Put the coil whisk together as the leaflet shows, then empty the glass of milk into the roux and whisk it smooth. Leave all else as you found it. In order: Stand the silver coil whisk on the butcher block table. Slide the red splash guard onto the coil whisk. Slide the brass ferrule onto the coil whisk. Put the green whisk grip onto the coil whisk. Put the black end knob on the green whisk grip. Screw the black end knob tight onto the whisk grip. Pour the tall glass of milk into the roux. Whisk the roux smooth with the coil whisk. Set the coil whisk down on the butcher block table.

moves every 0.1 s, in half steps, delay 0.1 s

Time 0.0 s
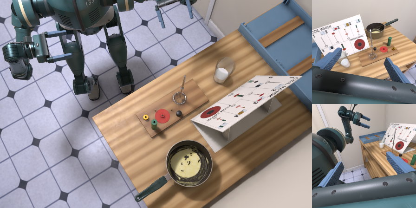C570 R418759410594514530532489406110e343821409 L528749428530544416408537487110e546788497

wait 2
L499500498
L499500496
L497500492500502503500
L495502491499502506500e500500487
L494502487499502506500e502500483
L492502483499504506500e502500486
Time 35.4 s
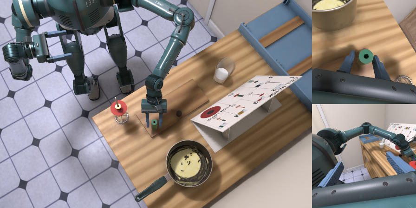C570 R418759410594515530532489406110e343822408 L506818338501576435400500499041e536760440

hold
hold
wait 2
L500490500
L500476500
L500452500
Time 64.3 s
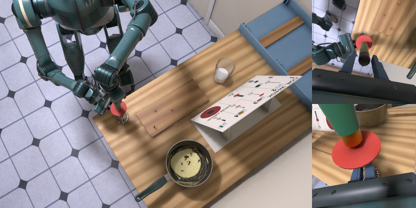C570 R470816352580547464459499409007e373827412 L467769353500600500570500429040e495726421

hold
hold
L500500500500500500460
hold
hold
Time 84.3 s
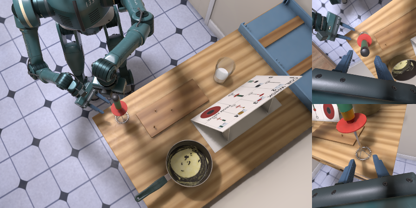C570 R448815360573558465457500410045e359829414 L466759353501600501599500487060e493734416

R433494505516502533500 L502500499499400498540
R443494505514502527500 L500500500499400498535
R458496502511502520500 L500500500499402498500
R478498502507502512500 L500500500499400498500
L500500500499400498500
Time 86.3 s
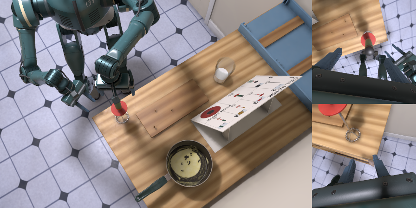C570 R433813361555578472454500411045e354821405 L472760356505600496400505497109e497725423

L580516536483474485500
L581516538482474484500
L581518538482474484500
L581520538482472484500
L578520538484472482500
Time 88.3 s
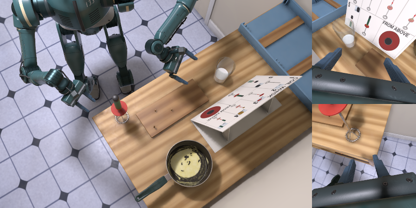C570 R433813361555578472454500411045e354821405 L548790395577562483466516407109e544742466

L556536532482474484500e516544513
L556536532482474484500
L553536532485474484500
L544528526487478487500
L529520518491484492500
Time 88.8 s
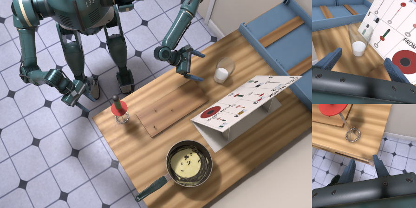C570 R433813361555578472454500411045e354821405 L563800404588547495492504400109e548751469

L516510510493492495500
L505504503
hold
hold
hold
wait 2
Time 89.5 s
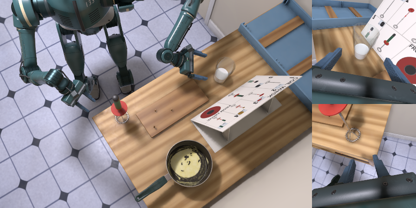C570 R433813361555578472454500411045e354821405 L566802405590545498497500400109e548753470

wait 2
L510508500
L524514499e503518508
L543524499e506526513
L560532501e506524521
L567536501500500500500e506526521
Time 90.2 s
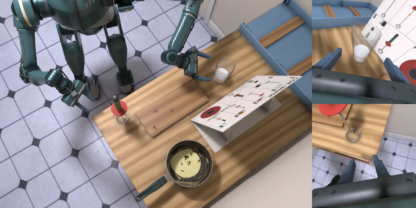C570 R433813361555578472454500411045e354821405 L573806405590544498498500400109e549756472

L565534502
L557526501
L546516500e503518510
L534508498e502514509
L527504499
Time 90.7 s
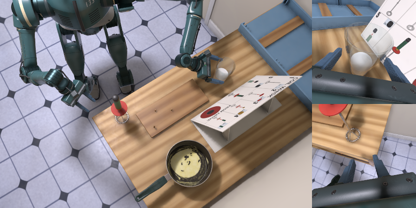C570 R433813361555578472454500411045e354821405 L588812406590544498498501400109e550762475

L516498500
L506498501
hold
L499500498500500500492
hold
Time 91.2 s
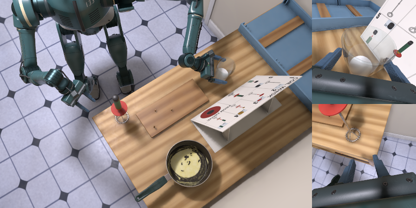C570 R433813361555578472454500411045e354821405 L591812406590544498498500400109e550763476

hold
L500500500500500500492
hold
L500500500500500500492
hold
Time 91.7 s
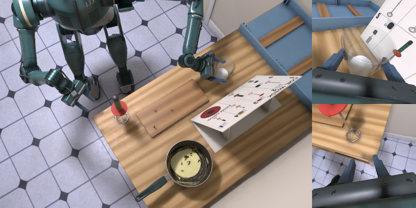C570 R433813361555578472454500411045e354821405 L591812406590544498498500400088e550762476

L500502500500500500492
hold
L500502500500500500492
hold
hold
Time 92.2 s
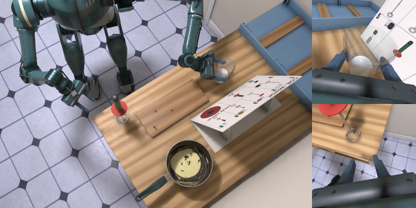C570 R433813361555578472454500411045e354821405 L591812406590544498498500400082e550763476

L500490500
L499476498
L494452492498504501500
L484438487498508501500
L467444475494518502500
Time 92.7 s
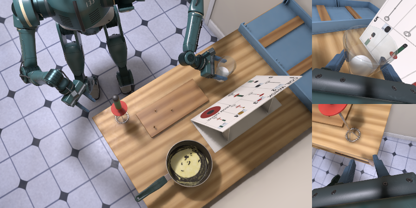C570 R433813361555578472454500411045e354821405 L590806405589546496496500400082e550762478

L455458462492526503500
L445470457492532506500
L444478455492534506500
L442482456492534506500
L442482456492532506500
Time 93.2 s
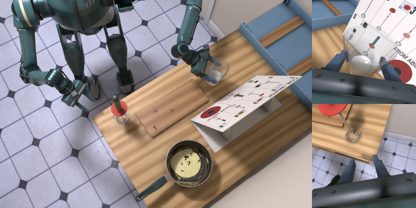C570 R433813361555578472454500411045e354821405 L577797394582549470470493405082e550762482

L440480456491532507500
L440482456491534507500
L441480458492534506500e499492506
L441482458492534506500
L438480457491534507500
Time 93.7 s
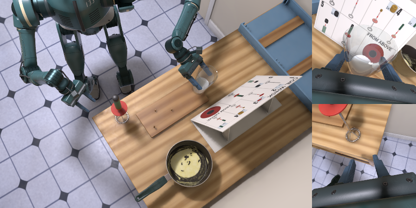C570 R433813361555578472454500411045e354821405 L561793382565550443443483420082e550761484

L439482459491532507500
L439482459492532506500
L438480460492534506500
L438480460491534507500
L438480460491534507500
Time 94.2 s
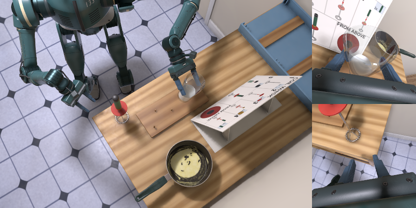C570 R433813361555578472454500411045e354821405 L545788370540548422422473443082e550760482

L439482462492532506500e498486488
L446480467492528506500
L460482475494522505500
L476490486497514502500
L488494494498506501500
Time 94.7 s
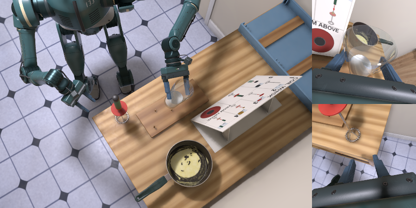C570 R433813361555578472454500411045e354821405 L531784361515544412412465467082e550758479

hold
hold
hold
hold
B501500499
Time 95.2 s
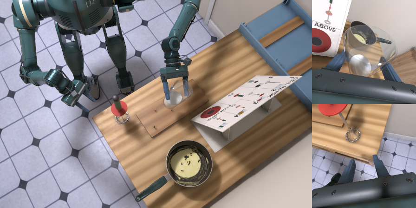C570 R433813361555578472454500411045e354821405 L530784361515544412412465468082e550758478

L500498500498500501500 B509499493
B523498483
B538496471
B549495463
B553494461
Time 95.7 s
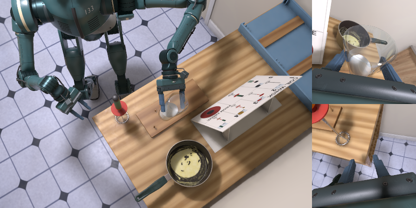C570 R427813349553578468449500414045e352821399 L524784342509544411410464474082e550758463

B551494463
B541495469
B527497479
L501494507 B511499491
hold
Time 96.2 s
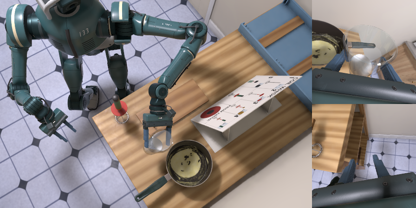C570 R413814325550579463440501420045e343821383 L508784308499544410408465484082e548758422

hold
hold
hold
hold
hold
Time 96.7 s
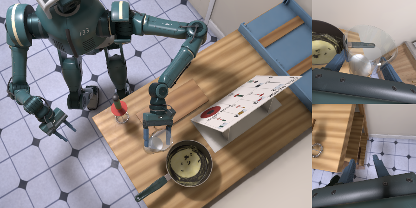C570 R413813326550578463440500420045e343821383 L509784309499544410408464484082e548758422

L503502490498500504500
L507508477497500510500
L514518453499500518500
L519524437497500525500
L520528435496500531500
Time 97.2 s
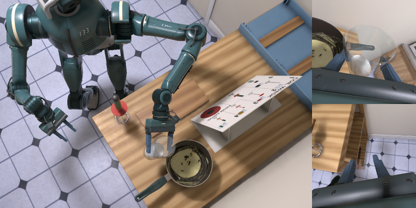C570 R413813326550578463440500420045e343821383 L511787302494543410412455484082e547758419

L518528445496500534500
L514520463497500535500
L509514483497500535500
L506510495496500537500e501506502
L504512499496500537500e500500500
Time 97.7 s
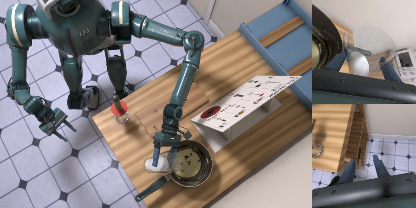C570 R413813326550578463440500420045e343821383 L515793291481536408430429487082e545760412

L504508499497500535500e500500500
L504504502498500532500e499496498
L507500502496498531500
L507496502497500528500
L508494501497500525500
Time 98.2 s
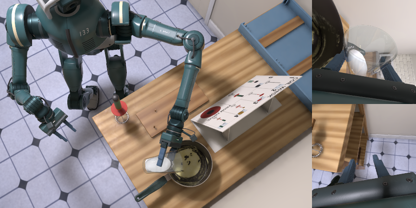C570 R413813326550578463440500420045e343821383 L516795291472525407456411489082e545759412

L507490499499500524500e500498500
L506492501499500524500
L510490503497498525500
L511490501498498527500e504514505
L511488501497500528500e504518505
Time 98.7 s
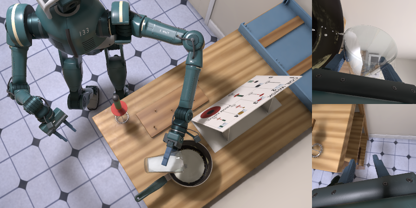C570 R413813326550578463440500420045e343821383 L519793291467516407477403491082e545758411

L511488501495500527500e504518505
L511486501497500525500e504518505
L511486501498500527500e501508502
L511488501498500527500e501508502
L508486501497500525500e500504500
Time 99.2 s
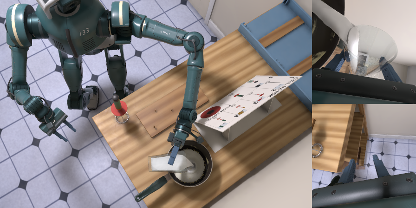C570 R413813326550578463440500420045e343821383 L522791291464505407502400494082e546762412

L510488503497498525500
L511484501497498525500
L513486500497500525500
L511482501497500525500
L511480501497500525500
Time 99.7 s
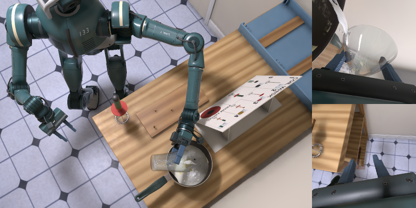C570 R413813326550578463440500420045e343821383 L525787292465493407528404497082e546764412

L514478502497500525500
L513480500497500525500
L508484501499500521500
L506488501498500514500
L503492500498500507500
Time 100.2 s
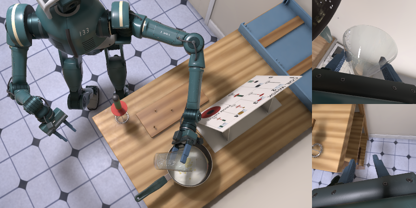C570 R413813326550578463440500420045e343821383 L528782292467485407546411498082e546764413

L500496500500500503500
hold
hold
hold
hold
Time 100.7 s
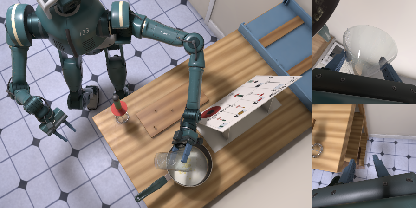C570 R413813326550578463440500420045e343821383 L528782292467484407547412499082e546764413

L500498503
hold
L500496503
hold
hold
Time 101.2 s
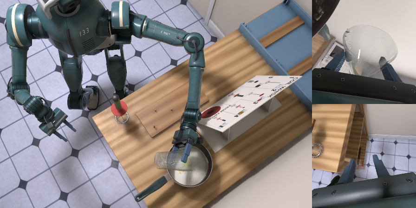C570 R413813326550578463440500420045e343821383 L528782292467484407547412499082e546764413

hold
hold
hold
L497502500499500496500
L494506499500500490500
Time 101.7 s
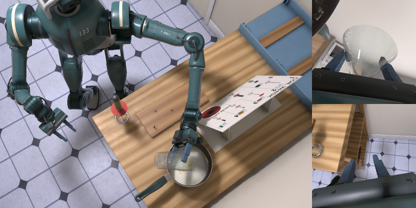C570 R413813326550578463440500420045e343821383 L528782292467484407547412499082e546764413

L490512500502500480500
L484516500503500472500
L484518500502500468500
L484518500501502466500
L484520500503502465500
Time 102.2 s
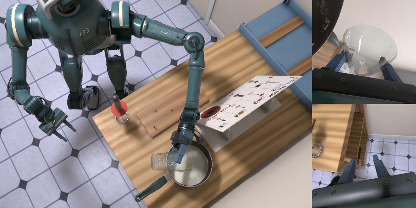C570 R413813326550578463440500420045e343821383 L525786292465495407524403496082e546763413

L483518498503500465500
L483516498501500466500
L484514500501500466500
L486514501503500465500
L487510500503500465500
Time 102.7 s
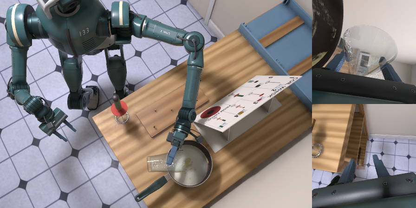C570 R413813326550578463440500420045e343821383 L520792291465510407490401493082e546762413

L487510500503500465500
L487508500504500466500
L487506500502500468500
L490502500501500466500
L493500501503500465500
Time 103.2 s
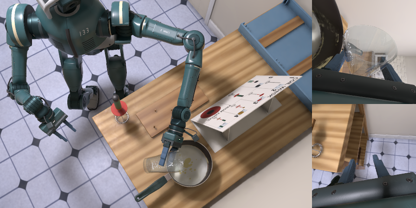C570 R413813326550578463440500420045e343821383 L517794291471524407458410489082e546760413

L493494501503500465500
L492492499502502468500
L494492499503502472500
L496488501502500473500
L497486502500500472500e499496498
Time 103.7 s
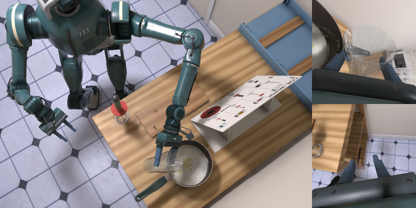C570 R413813326550578463440500420045e343821383 L515793291480535409433427487082e544754411

L497486502501500469500e500502500
L497486505502500468500e500500500
L494482505503500465500e499496498
L495482507503500465500e498500494
L495482509503500465500e498502494
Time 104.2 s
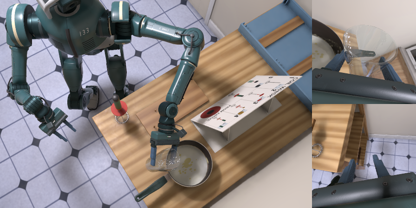C570 R413813326550578463440500420045e343821383 L514790292493542410413453485082e544753410

L496482511502500468500
L495480509501500466500
L495480509503500465500
L495480509504500466500
L495482509502500470500
